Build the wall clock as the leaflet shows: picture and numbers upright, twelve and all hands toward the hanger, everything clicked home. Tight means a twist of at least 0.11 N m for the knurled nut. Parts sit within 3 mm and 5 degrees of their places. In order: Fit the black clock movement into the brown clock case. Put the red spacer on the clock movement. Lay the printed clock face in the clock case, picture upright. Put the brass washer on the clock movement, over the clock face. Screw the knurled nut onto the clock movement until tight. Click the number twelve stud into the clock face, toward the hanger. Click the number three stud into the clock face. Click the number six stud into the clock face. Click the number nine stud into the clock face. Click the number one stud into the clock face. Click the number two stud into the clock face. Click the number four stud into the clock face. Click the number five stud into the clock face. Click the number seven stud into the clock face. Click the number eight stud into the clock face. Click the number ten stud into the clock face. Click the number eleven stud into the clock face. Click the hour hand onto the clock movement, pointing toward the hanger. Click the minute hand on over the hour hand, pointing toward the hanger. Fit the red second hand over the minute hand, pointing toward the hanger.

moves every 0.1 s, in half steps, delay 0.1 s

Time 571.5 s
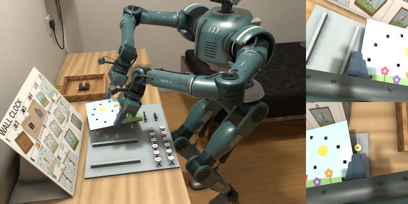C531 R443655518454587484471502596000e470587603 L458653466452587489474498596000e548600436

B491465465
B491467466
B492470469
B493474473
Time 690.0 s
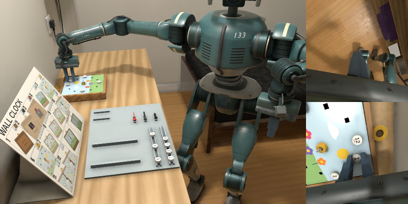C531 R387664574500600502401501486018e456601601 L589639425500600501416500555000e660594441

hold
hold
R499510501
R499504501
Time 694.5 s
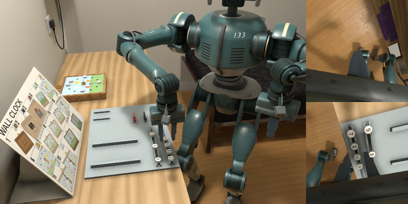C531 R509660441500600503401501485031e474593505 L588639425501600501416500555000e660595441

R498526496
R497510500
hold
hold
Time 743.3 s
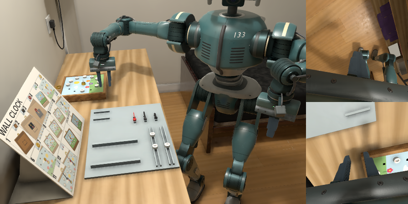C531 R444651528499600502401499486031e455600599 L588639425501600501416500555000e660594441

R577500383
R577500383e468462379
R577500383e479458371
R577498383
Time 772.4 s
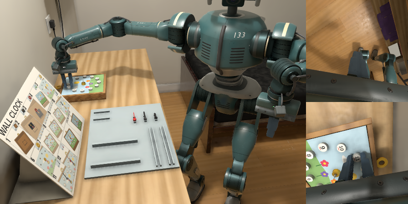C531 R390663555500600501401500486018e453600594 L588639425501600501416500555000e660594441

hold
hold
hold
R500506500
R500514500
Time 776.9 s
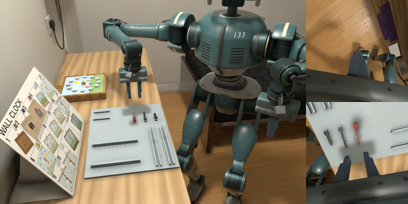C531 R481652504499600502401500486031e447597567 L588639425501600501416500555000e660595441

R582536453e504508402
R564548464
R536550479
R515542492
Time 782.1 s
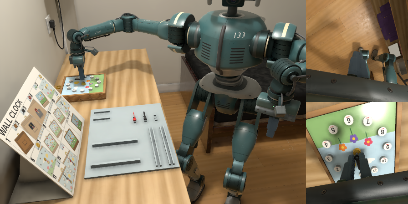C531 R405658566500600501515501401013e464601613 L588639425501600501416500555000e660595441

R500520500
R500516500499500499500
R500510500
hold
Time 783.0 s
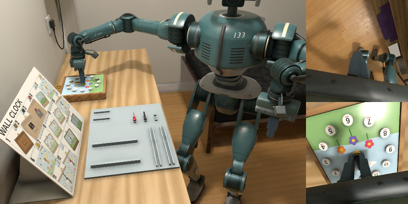C531 R405662566500600500515500401013e464601613 L588639425501600501416500555000e660595441

R500520500
hold
hold
R500510500
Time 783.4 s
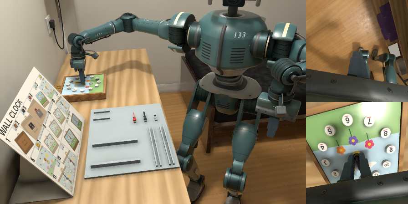C531 R405662566500600500515500401013e463601612 L589639425500600501416500555000e660595441

R500504500
R501500499
R501498499
hold
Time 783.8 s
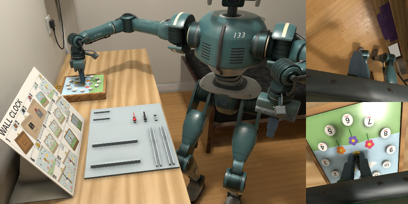C531 R405662566500600501515501401013e463601612 L588639425501600501416500555000e660595441

hold
R501496499500500500513
hold
hold
R499502501
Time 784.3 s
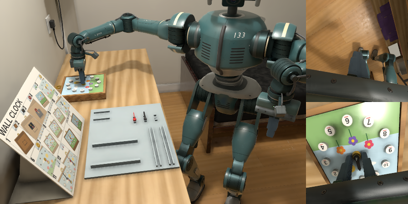C531 R405661566500600501515501401026e463601612 L588639425501600501416500555000e660595441

hold
hold
hold
R500484500
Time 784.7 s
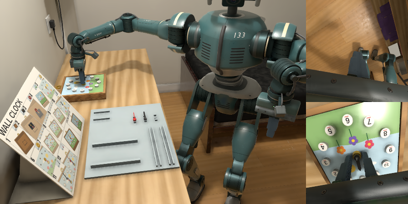C531 R405662566500600501515501401026e463601612 L588639425501600501416500555000e660595441

R504468498500502500500
R522456482500514500500
R543456463501528499500
R566466438501538499500e503504500
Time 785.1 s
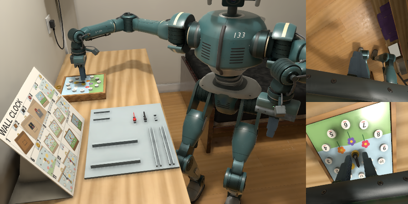C531 R410654563500600501505501400026e464600613 L588639425501600501416500555000e660595441

R584480422500546500500e498508496
R593490415500550500500
R598496413500550500500
R599500412501550499500
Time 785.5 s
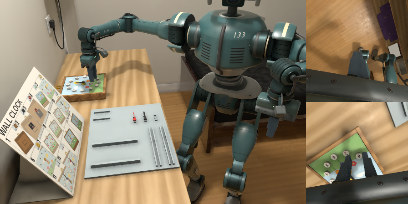C531 R428651546500600501471501404026e463601611 L588639425501600501416500555000e660595441

R599502412499552499500
R596502412499552499500
R599502412499552499500
R598500411500552500500
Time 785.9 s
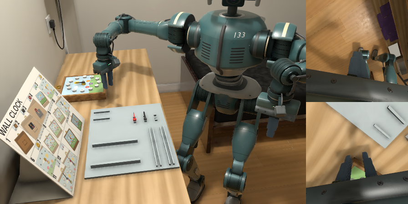C531 R449651527500600501438501421026e456599601 L588639425501600501416500555000e660595441

R598500413500552500500
R599502412499552499500e463490399 Le499500501
R598504413499552499500
R595510413500550500500
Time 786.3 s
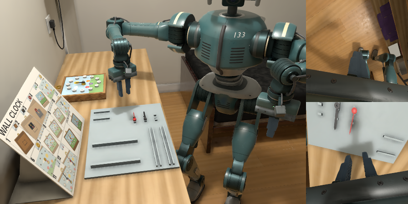C531 R469651509500600501414500449026e448598580 L588639425501600501416500555000e660595441

R589522419500550500500
R574538433499544499500
R554548452497536500500e502510425
R530548474499526501500e503510456
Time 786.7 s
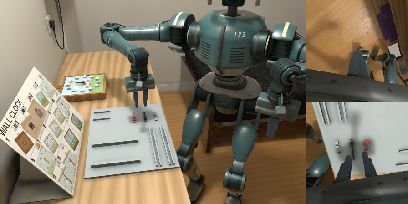C531 R485659495500600502403500478026e447599558 L588639425501600501416500555000e660595441

R511538488500516500500e501508482
R500524497499508499500 Le501492501
hold
hold
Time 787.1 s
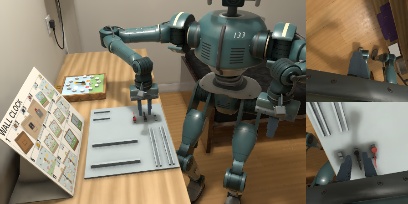C531 R486664493500600501401500485026e447600556 L588639425501600501416500555000e660594441

hold
R501512499
R501524499
R501530499
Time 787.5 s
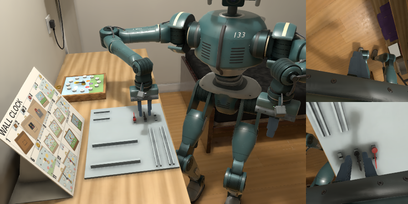C531 R486666493500600501401500485026e447601555 L588639425501600501416500555000e660594441

R501526501
hold
R500504500
hold
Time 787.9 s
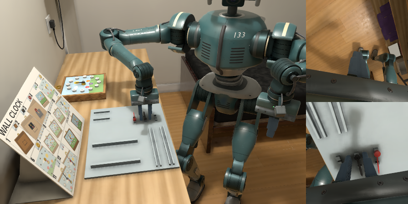C531 R487670493500600501401500485026e447603555 L588639425501600501416500555000e660594441

hold
R500500500500500500474
hold
hold
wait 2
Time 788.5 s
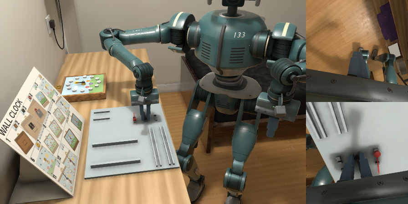C531 R487670493500600501401500485013e447603555 L588639425501600501416500555000e660594441

hold
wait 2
R499484501
R497466503500498500500
R490444510500486500500
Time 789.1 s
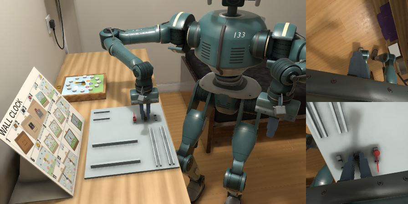C531 R486666493500600501401500485013e447601556 L588639425501600501416500555000e660594441

R478430521500472500500
R450432544500460500500
R426446567503454500500
R409468582503452500500
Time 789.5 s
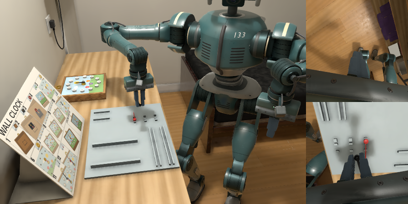C531 R477653502500600501408500460013e447598570 L588639425501600501416500555000e660594441

R404484585500450500500
R401496588500450500500
R401500588501450501500
R401500588501450501500
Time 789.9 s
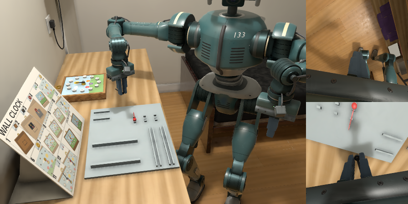C531 R459651518500600500425500434013e451599589 L588639425501600501416500555000e660594441

R402500587501448501500
R402500589500448500500e537508565
R402502589500448500500e534512554 Le501504499
R401500588501450501500
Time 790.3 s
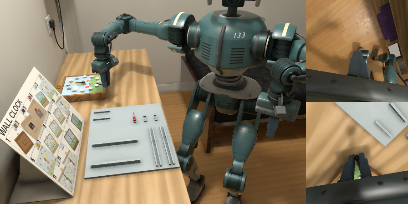C531 R436651539501600500458500409013e461601609 L588639425501600501416500555000e660595441

R401500585500450503500
R402504587501450501500
R405506584501450501500
R417512573501456501500e503506500
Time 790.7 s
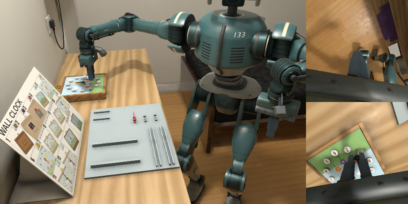C531 R416652557500600500492501400013e464601614 L588639425501600501416500555000e660595441

R431518559499462501500
R454524537499474501500
R477528519501484501500
R492518506
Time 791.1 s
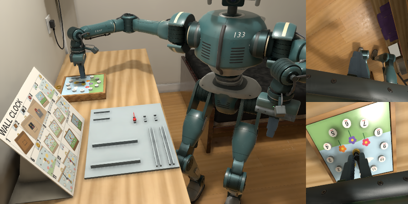C531 R406656566500600500512500401013e464601613 L588639425501600501416500555000e660595441

R497506500
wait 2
R500500500500498500500
R500500500
R500506500
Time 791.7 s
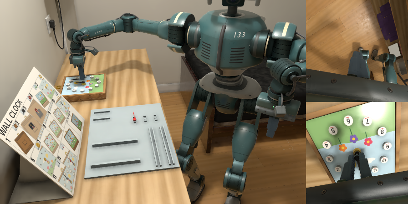C531 R405657567500600500514500401013e464601613 L588639425501600501416500555000e660595441

R500510497
R500512497500498500500
R499510499
R500508500
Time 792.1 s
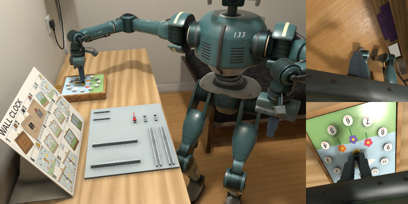C531 R405659566500600501515501401013e464601613 L588639425501600501416500555000e660595441

R500506500
hold
hold
R500498500
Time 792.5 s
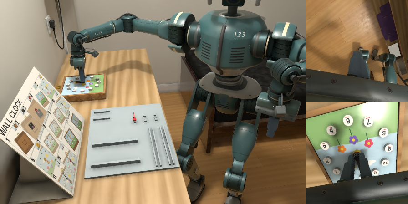C531 R405660566500600501515501401013e464601613 L588639425501600501416500555000e660595441

R500494500
R499496501
R499500501
R500504500
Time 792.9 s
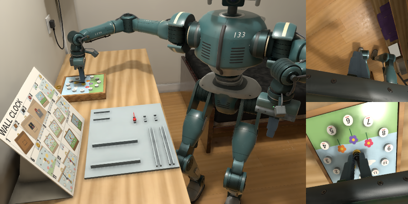C531 R405660566500600500515500401013e464601613 L588639425501600501416500555000e660595441

hold
hold
hold
R500508500
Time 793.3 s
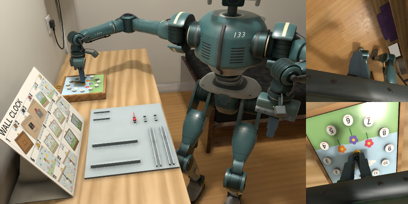C531 R405660566500600500515500401013e464601613 L588639425501600501416500555000e660595441

R500514500
R500516500
R500522500
hold
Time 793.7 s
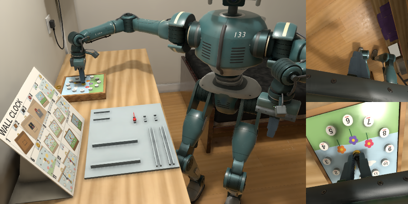C531 R405661566499600500515500401013e464601613 L589639425500600501416500555000e660595441

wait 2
R500510500
R500504500
R500500500
R500498500
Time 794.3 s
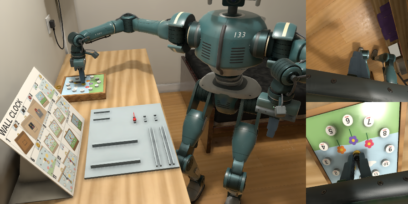C531 R405661566500600500515501401013e464601613 L588639425501600501416500555000e660595441

hold
hold
R500498500500500500513
hold
hold
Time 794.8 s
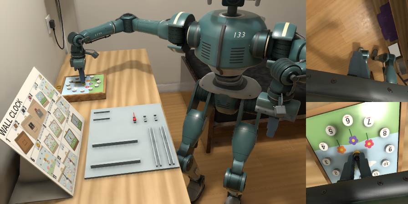C531 R405661566500600500515500401022e464601613 L588639425501600501416500555000e660595441

hold
hold
hold
R500484500500502500500
R504468496500506500500
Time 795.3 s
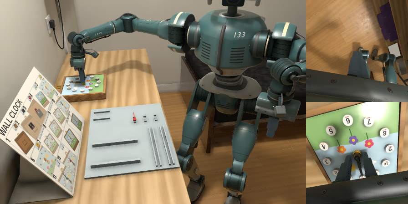C531 R405660566500600500514500401026e464601613 L588639425501600501416500555000e660595441

R525460474500520500500
R547462450500532500500
R570472426501544499500e496504493
R583484411501552499500e488502486
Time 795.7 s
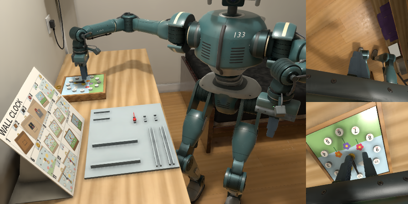C531 R414652557500600501493501400026e464601613 L588639425501600501416500555000e660595441

R592492402500556500500e484500476
R593496401500556500500e478498468
R594500399499556499500
R594502399499558499500
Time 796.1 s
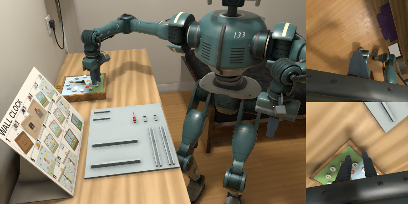C531 R433651536499600501455501411026e459600606 L588639425501600501416500555000e660595441

R594500399499558499500
R593500401500556497500
R593500401499556499500
R593502401500558500500
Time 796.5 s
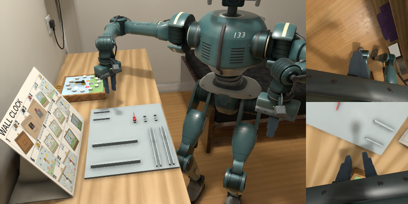C531 R453651515500600501423501436026e451599590 L588639425501600501416500555000e660595441

R594508402500558500500e474490388
R589518405500556500500e481492386
R575532420499550499500e491500398
R556546440499542499500e499508419
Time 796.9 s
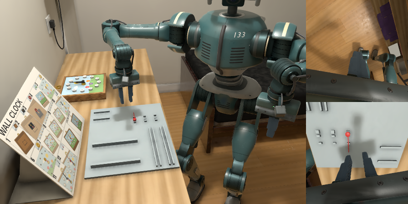C531 R471655496500600502405500470026e447598566 L588639425501600501416500555000e660595441

R531546464497530500500
R514540485499518501500
R503524497500508500500
hold
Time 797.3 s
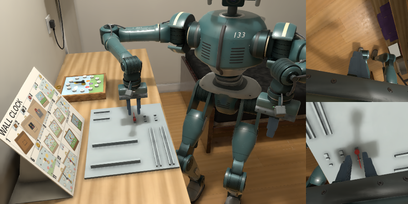C531 R475663491500600502401500485026e447600559 L588639425501600501416500555000e660595441

hold
hold
R499514499
R499530499499500499500
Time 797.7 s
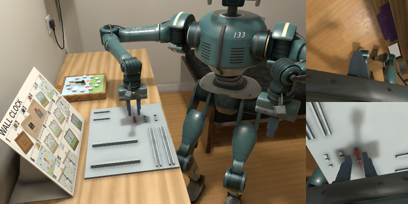C531 R475664491500600502401500485026e447600559 L588639425501600501416500555000e660595441

R500534500
R500526500
R500514500
R500506500
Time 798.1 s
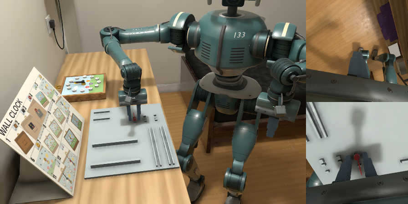C531 R475669491500600501401501485026e447602559 L588639425501600501416500555000e660595441

hold
hold
R500500500500500500474
hold
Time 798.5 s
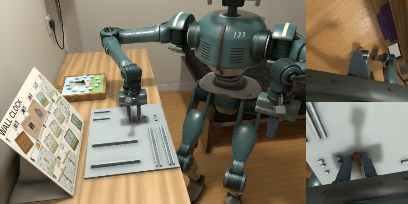C531 R475670491500600501401501485021e447602559 L588639425501600501416500555000e660595441

hold
hold
hold
hold
R500482500
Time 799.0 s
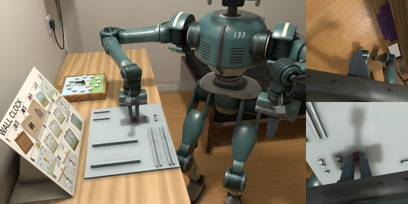C531 R475670491500600501401501485013e447602559 L588639425501600501416500555000e660595441

R499462501500496500500
R488440513500482500500
R473428529500468500500
R448434555500456500500
